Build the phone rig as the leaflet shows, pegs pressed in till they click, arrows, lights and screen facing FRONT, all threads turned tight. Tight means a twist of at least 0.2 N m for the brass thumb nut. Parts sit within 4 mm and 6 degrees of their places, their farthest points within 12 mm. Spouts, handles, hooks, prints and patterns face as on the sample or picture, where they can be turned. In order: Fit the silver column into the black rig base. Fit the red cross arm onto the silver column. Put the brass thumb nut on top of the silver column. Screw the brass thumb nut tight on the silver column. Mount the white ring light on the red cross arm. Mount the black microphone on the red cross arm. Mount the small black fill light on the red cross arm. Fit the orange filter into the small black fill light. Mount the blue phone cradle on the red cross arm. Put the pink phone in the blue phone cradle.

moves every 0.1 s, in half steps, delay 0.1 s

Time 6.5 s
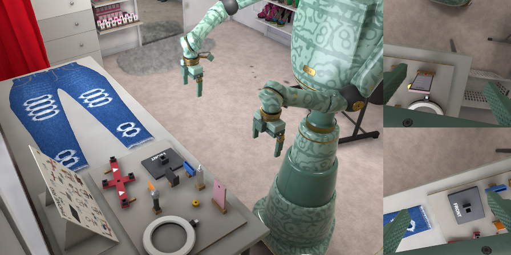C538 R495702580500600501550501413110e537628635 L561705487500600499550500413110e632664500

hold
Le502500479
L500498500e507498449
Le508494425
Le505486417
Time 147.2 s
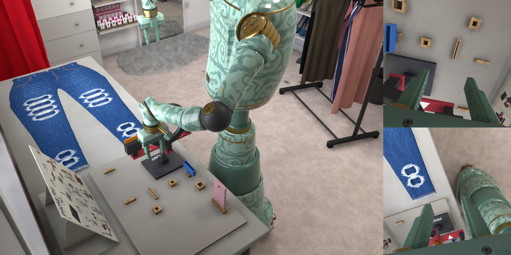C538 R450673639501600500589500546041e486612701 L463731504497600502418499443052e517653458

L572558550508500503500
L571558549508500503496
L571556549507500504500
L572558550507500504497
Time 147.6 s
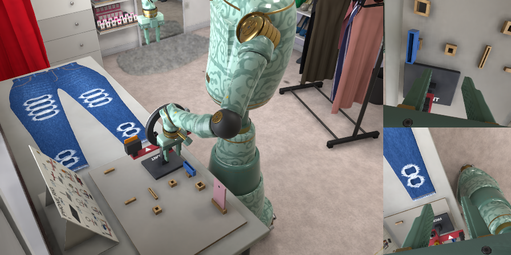C538 R450673639501600500589500546041e486612701 L481745516494599508418500443041e525660460

L568556549507500504500
L561556544507502504500
L543554534
L521548519501500501500
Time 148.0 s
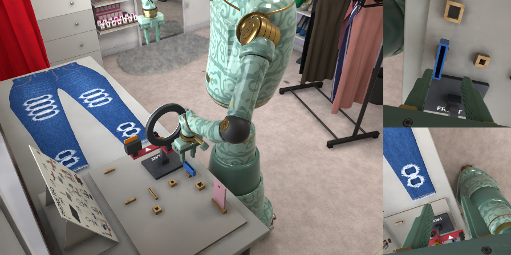C538 R450673639500600500589500546041e486612701 L491757524492599512417500444041e531668464

L507530507
hold
L500500500
hold
hold
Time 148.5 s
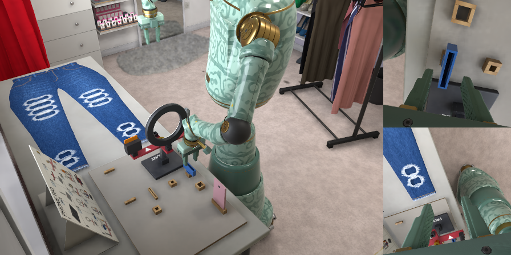C538 R450673639501600500589500546041e486612701 L492760525492599512417500444041e532670466

hold
hold
L499498501
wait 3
L500516500
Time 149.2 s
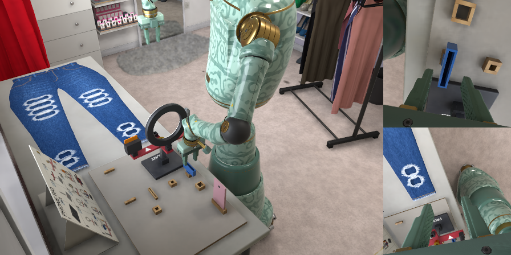C538 R450673639501600500589500546041e486612701 L491759525492599512417500444041e531670466

L500534503501500501500
L498546507
L497550506
L497540506
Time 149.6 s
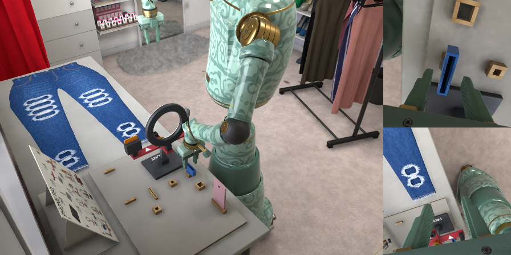C538 R450673639501600500589500546041e486612701 L491769526491599513417500444041e531674470

L498526504
L500512500
hold
hold
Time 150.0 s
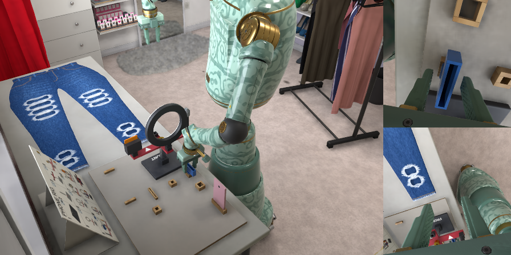C538 R450673639500600500589500546041e486612701 L491772526491599513417500444041e531675472

L500498500500500500460
hold
hold
hold
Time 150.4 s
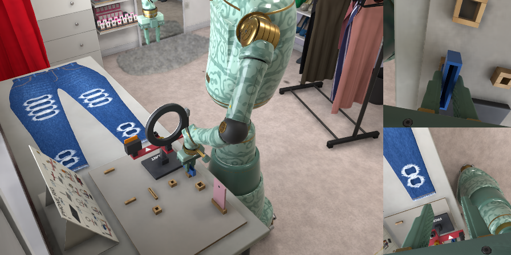C538 R450673639501600500589500546041e486612701 L490772526491599513417500444015e531675472

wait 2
Le484492498
L501500501e468482495
Le458478496
Le456478497
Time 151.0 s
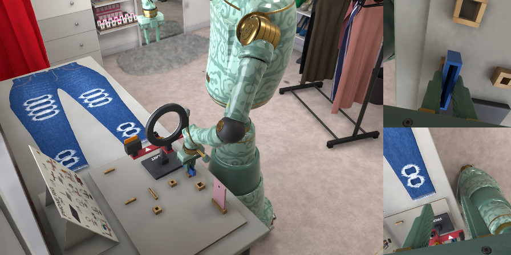C538 R450673639500600500589500546041e486612701 L491772527491599513417500444015e525672472

L500500500e456478500
Le458478502
hold
hold
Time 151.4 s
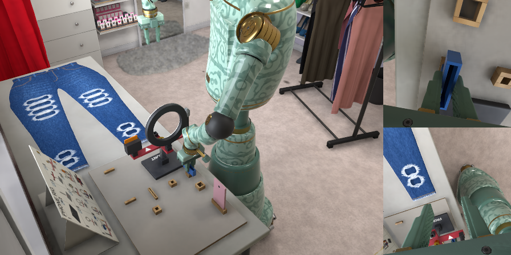C538 R450673639501600500589500546041e486612701 L491772527491599513417500444015e517668472

L500500500e494496503
hold
hold
L500470500
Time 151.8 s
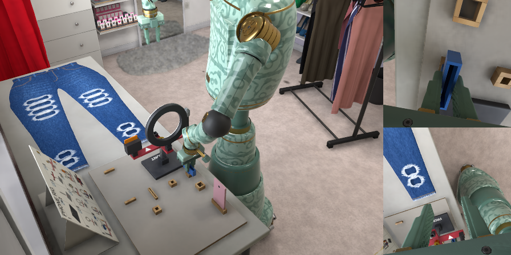C538 R450673639500600500589500546041e486612701 L491772527491599513417500444015e517668472

L500440500
L500424500500506500500
L500420500500512500500
L500406500500522500500
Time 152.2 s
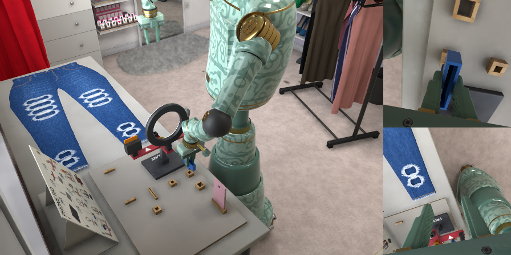C538 R450673639501600500589500546041e486612701 L491760526491599513416500446015e516660465

L501394501500532500500
L501388501499538499500e477430467
L503388500500540497500e478428471
L503388500500540497500e484428474
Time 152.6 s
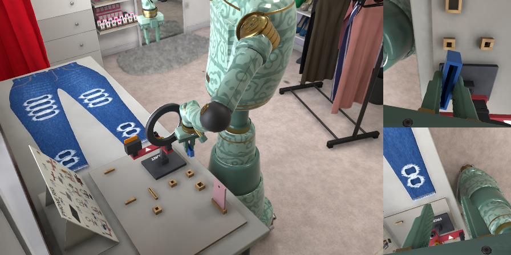C538 R450673639501600500589500546041e486612701 L491737527494599514406499467015e513647457

L501386501500538500500e487428477
L501386501500538500500
L501388499499538499500
L500388500500540497500
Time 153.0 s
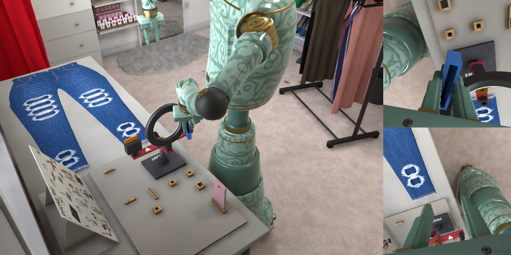C538 R450673639501600500589500546041e486612701 L491710527499599515400499498015e511631453

L498390504501540499500
L491398508500540500500
L483406514500540500500
L471422525500540497500
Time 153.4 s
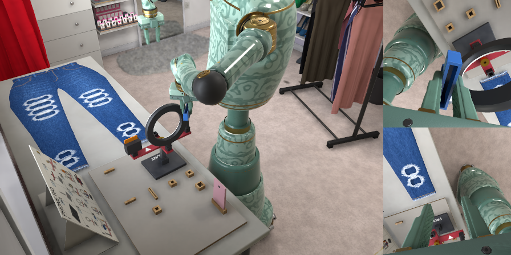C538 R450673639500600500589500546041e486612701 L489688528503599515404499527015e508617453

L458438534499540499500
L446454542500538500500
L436466549501538501500
L425482557501540501500
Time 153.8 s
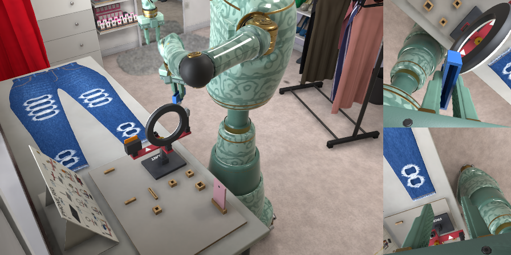C538 R450673639501600500589500546041e486612701 L480679535508599513414500550015e497611462

L418498561501538501500
L416516563501536501500
L420536559501534501500
L436564549501528501500
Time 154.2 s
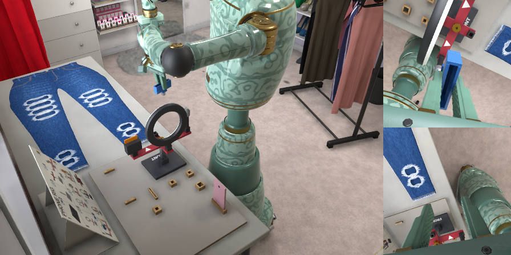C538 R450673639500600500589500546041e486612700 L463679548512599510432501573015e484615479

L454586535500520503500
L473602520500510503500
L486610508500504503500
L496614501
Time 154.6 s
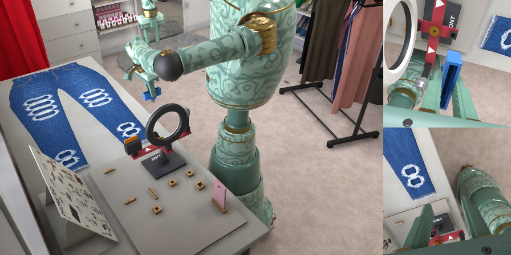C538 R450673639500600500589500546041e486612701 L454698555513599509442501581015e481630489

L497612500
L500604500
L500590500
L501574499
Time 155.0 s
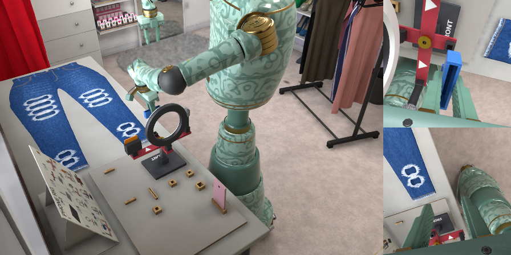C538 R450673639501600500589500546041e486612701 L453723556513599509442501581015e484644495

L502556496
L502532496
L501510499
hold
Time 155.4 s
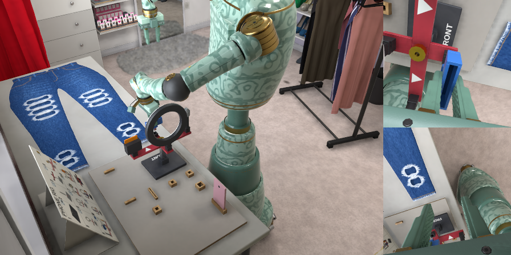C538 R450673639501600500589500546041e486612701 L453731556512599509442500581015e485649496

hold
L499510499500500503500
L497522500498502504500
L499526501500502503500
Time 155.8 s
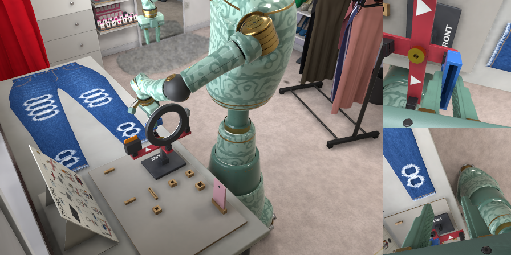C538 R450673639501600500589500546041e486612701 L452733555511599508442500582015e486650497

L500522500
L501512499
hold
hold
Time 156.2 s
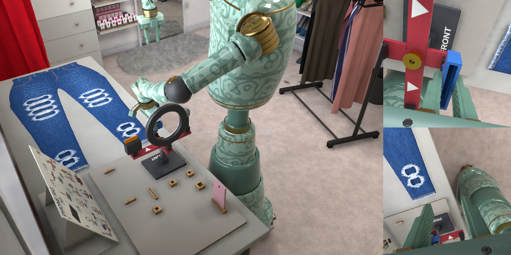C538 R450673639501600500589500546041e486612701 L452736556510599508443499582015e486652498

hold
L500506500
L500512500
L500516500
L500516500
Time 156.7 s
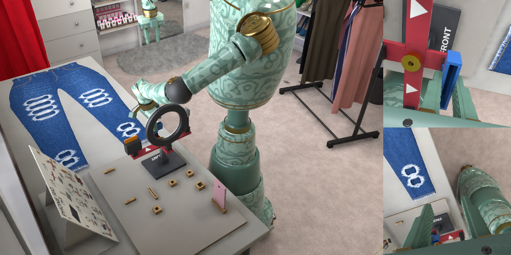C538 R450673639501600500589500546041e486612701 L452739556511599508442499582015e487653499

L500516500e500502508
L500520500
L500522500
hold
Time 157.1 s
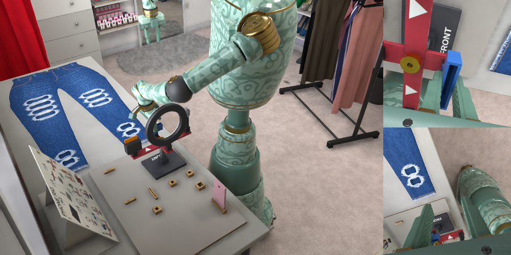C538 R450673639500600500589500546041e486612700 L452739556511599508442500582015e486653500

hold
L501508499
L501498499
L500496500
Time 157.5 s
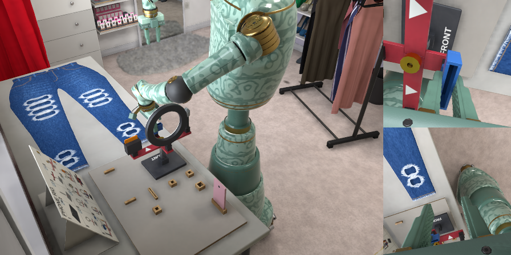C538 R450673639501600500589500546041e486612701 L452739555511599509442499582015e486653499

hold
hold
hold
hold
L500498500499500501516
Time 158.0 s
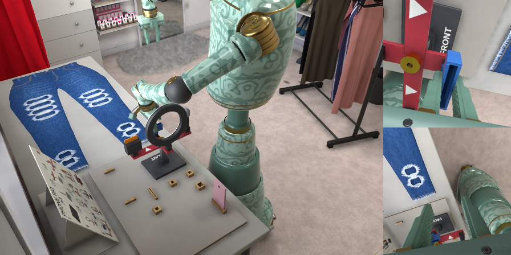C538 R450673639501600500589500546041e486612701 L452739555511599509442499582015e486653499

hold
L500500500
hold
hold
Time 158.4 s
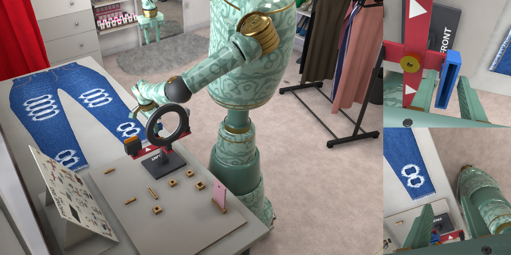C538 R450673639501600500589500546041e486612701 L452739556511599508442500582031e486653500

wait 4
L501500499
hold
L503500500
hold
hold
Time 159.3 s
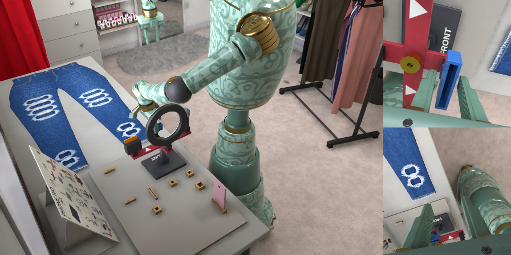C538 R450673639501600500589500546041e486612701 L453739556511599508442500582031e486653499

L500466500
L501430499500500500503
L506410497
L513404496500500500503
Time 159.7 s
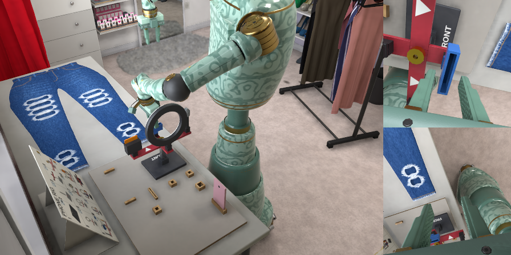C538 R450673639501600500589500546041e486612701 L453727555510599508442499582034e485646494

L523398495499500501500
L530394494499500501504
L533392491
L533394488497502500505e495422469
